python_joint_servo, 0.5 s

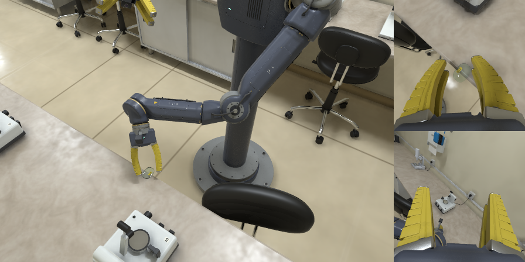R joints 79 59 -67 140 43 -45 -123, 541 -111 1302, 70 71 -7, 69 -65 32, 110. L joints 43 -8 -58 62 37 -131 -32, 666 17 787, 42 56 -72, 80 -59 0, 53. Camera 1006 538 1711, -50 -42 -76, -65 76 0
right.servo_j([1.377, 1.037, -1.164, 2.451, 0.742, -0.788, -2.155])
right.gripper.move(0.110)
left.servo_j([0.753, -0.132, -1.015, 1.083, 0.638, -2.287, -0.552])
left.gripper.move(0.053)

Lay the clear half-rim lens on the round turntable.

right.servo_j([1.377, 1.036, -1.164, 2.451, 0.743, -0.791, -2.154])
left.servo_j([0.773, 0.036, -1.207, 1.337, 0.663, -2.102, -0.790])
left.gripper.move(0.052)
